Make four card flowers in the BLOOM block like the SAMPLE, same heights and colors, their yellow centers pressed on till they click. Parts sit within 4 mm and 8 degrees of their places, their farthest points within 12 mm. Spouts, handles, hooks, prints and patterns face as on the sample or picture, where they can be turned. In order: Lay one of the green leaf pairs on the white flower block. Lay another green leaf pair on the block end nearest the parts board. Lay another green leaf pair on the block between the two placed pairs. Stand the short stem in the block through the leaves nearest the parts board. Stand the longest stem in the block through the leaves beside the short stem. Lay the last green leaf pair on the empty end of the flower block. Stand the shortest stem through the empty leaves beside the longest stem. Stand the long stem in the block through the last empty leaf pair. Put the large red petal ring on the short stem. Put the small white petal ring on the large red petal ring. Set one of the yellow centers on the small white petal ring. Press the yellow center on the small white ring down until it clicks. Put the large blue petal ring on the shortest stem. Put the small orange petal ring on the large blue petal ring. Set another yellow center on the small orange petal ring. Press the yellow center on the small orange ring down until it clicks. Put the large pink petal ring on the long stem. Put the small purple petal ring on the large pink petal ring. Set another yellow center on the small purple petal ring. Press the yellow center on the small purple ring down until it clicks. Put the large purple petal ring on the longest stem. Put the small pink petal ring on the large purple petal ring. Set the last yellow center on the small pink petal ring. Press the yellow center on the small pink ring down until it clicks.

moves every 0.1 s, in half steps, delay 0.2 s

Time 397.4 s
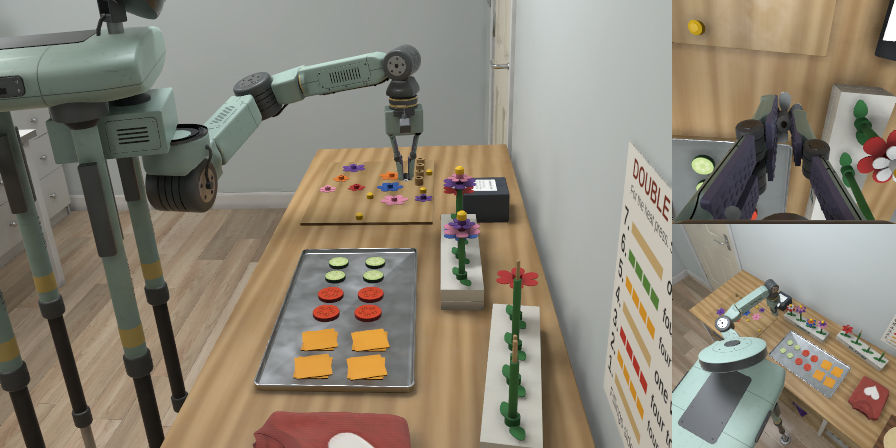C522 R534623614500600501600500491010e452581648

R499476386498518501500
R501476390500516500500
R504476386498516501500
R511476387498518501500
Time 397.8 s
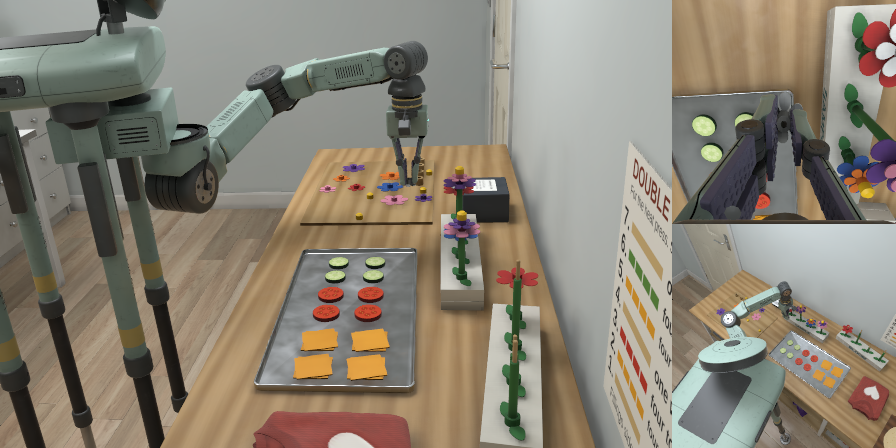C522 R534618593500600500598500480010e460578643

R518474387499518498500
R527476394499516498500
R532476396499516498500
R539476397500516500500
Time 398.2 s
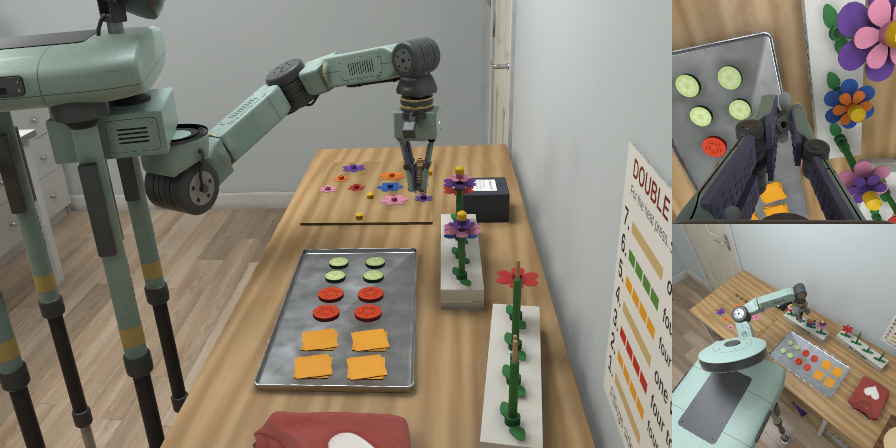C522 R537612566500600500594500466010e476573628

R546476397500518500500
R550476400499518498500
R551478401499516498500
R551476401499516498500
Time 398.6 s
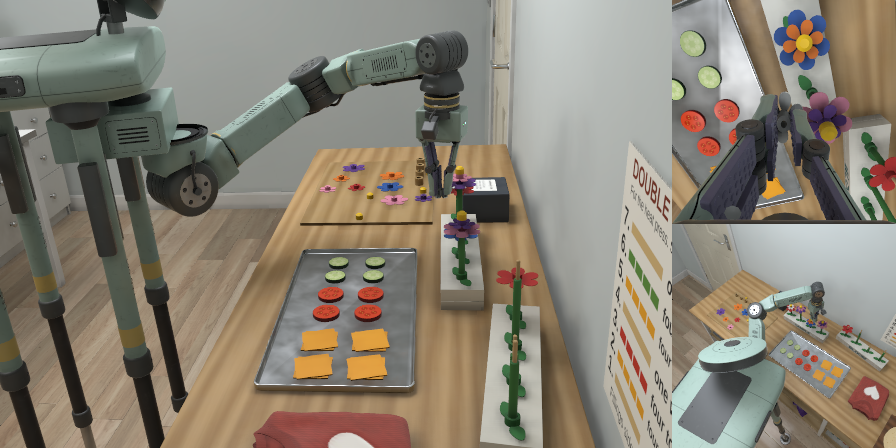C522 R546608546499600501589501455010e487570614

R553478401499516498500
R554488402499516498500
R552502403499516498500
R546534413501516497500
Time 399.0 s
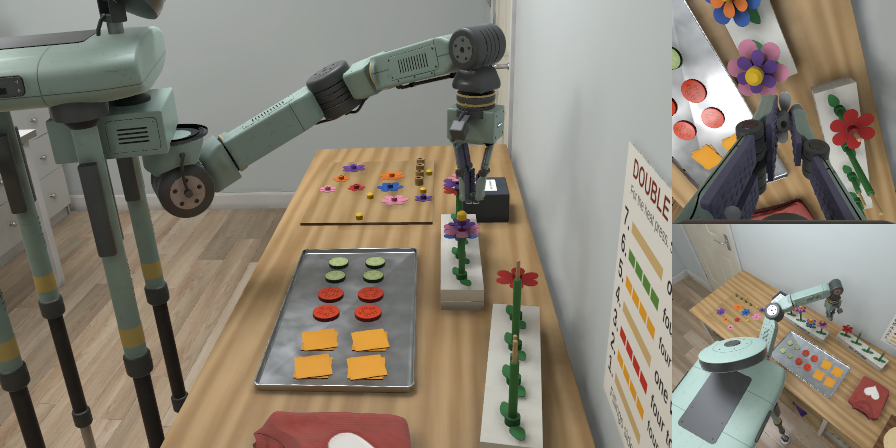C522 R556603525499600500584501445010e497569591

R536562437500512496500
R524570464
R511558487499502498500
R504534498
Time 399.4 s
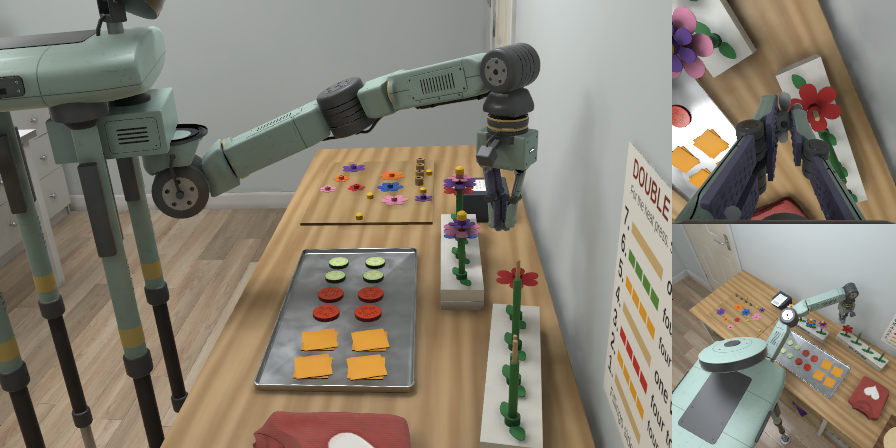C522 R565613508500600500578500437010e503575569

hold
hold
hold
hold
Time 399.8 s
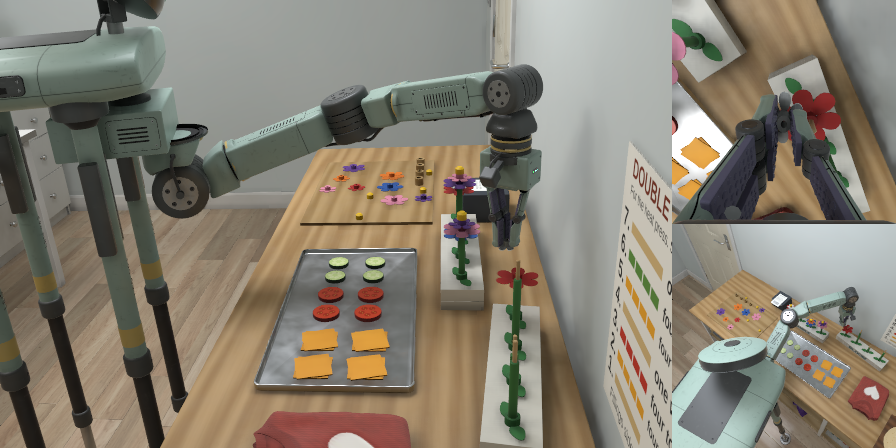C522 R566617508500600500577500437010e504577570

R506502478
R511504458
R510512451
R509516466
R507510483
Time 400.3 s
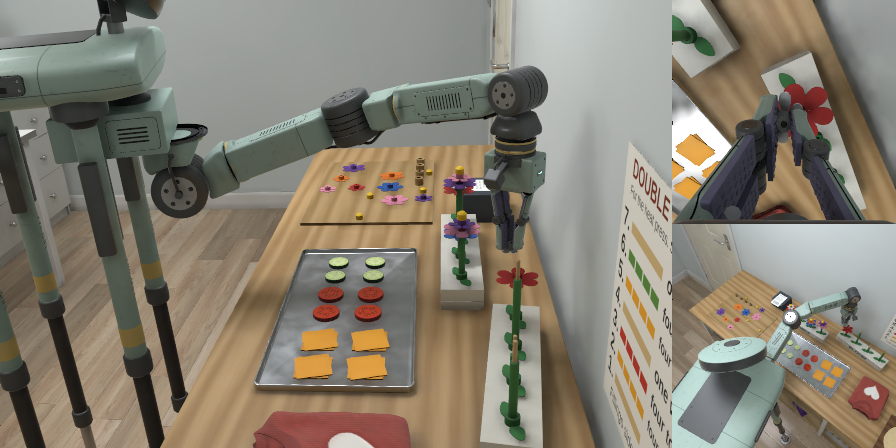C522 R567617503499600500577500437010e504578564

hold
hold
hold
R500504500
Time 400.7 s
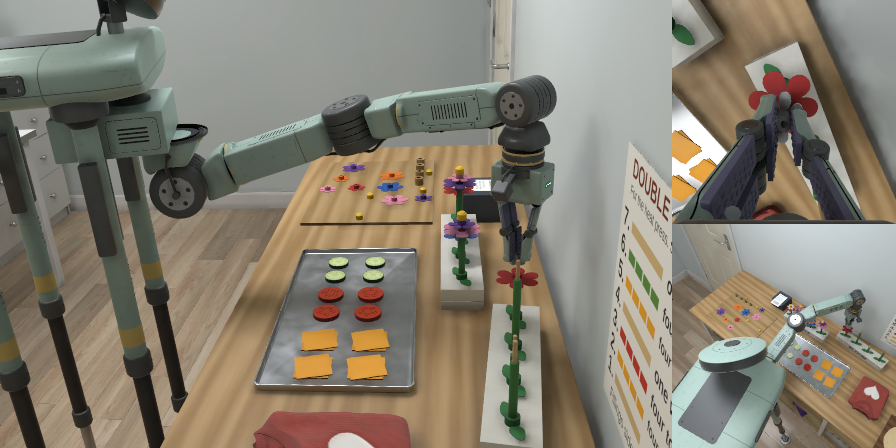C522 R568619499500600500577500437010e504579559

R499508498
R500512500
R500510500
R500508500
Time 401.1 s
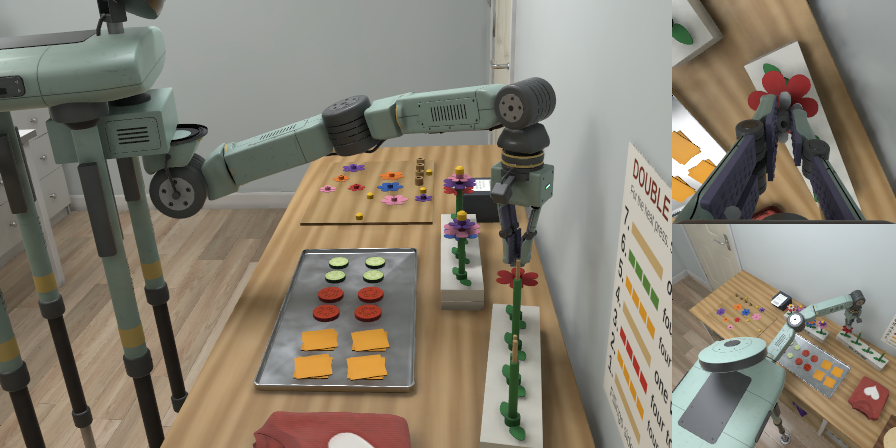C522 R568620498500600500577500437010e504579559

hold
hold
hold
R500502500
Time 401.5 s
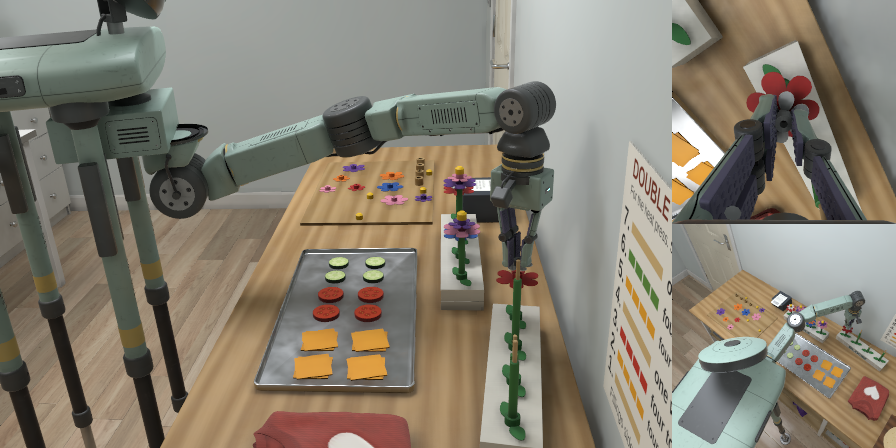C522 R568622498500600500577500437012e504580559

R500508500
R501510502
R500512500
R500510500
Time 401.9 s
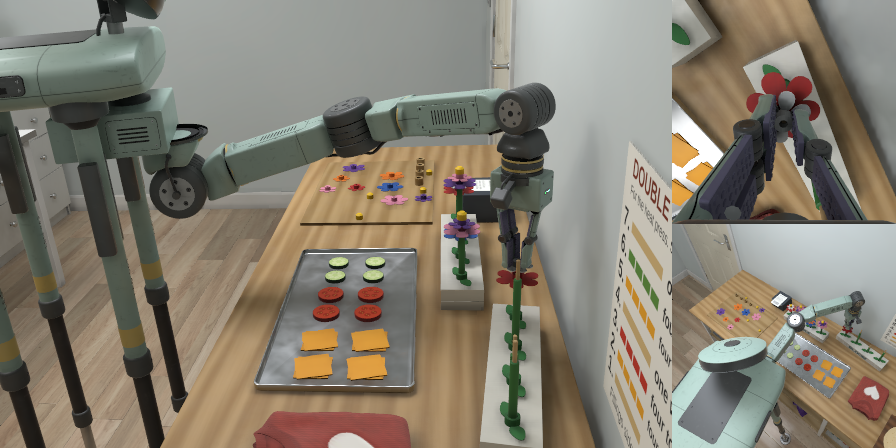C522 R568623499500600500577500437013e505581560

R500510500
R500508500
hold
R500500500500500500514
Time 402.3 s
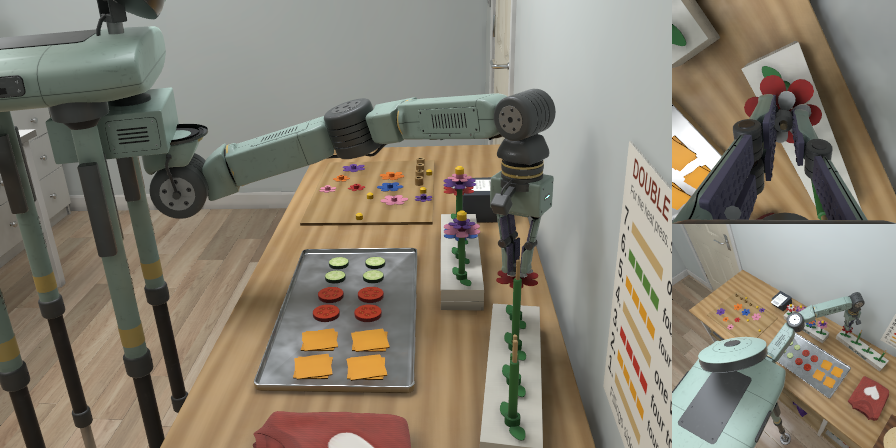C522 R568625499500600500577500437013e505582561

hold
hold
hold
hold
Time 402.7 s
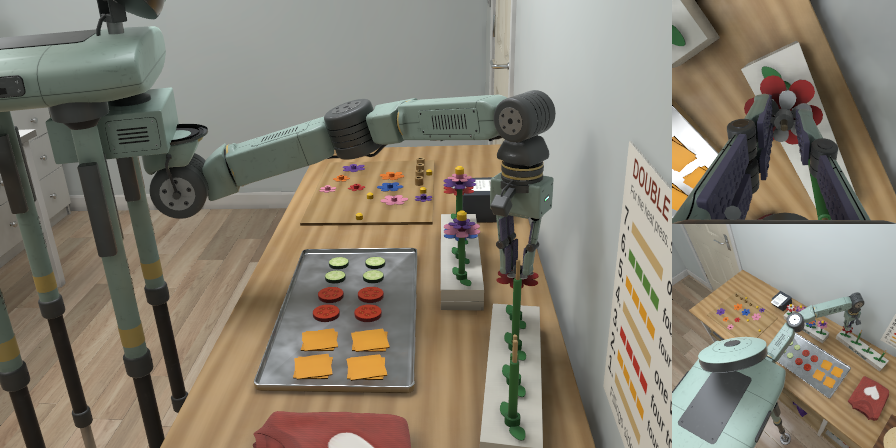C522 R568625499500600500577500437024e505582561

hold
hold
hold
R500470500500500500504
R499436503
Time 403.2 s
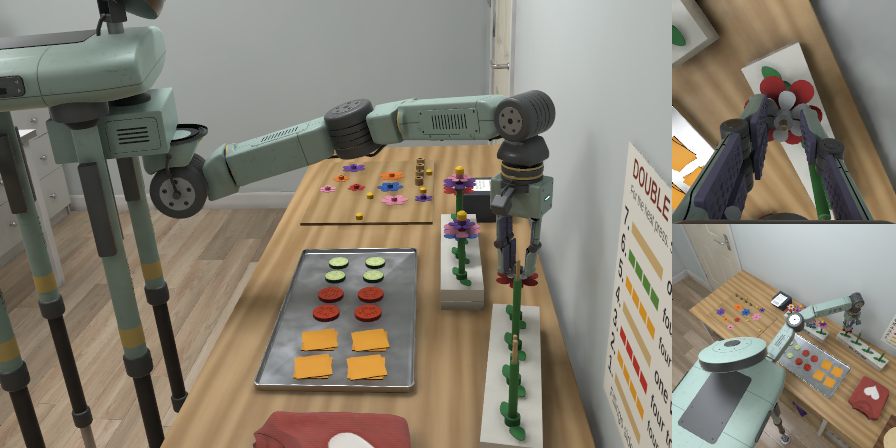C522 R568625499500600500577500437027e505582561

R493410513
R485404531
R474422557500498500500
R463446579500496500500
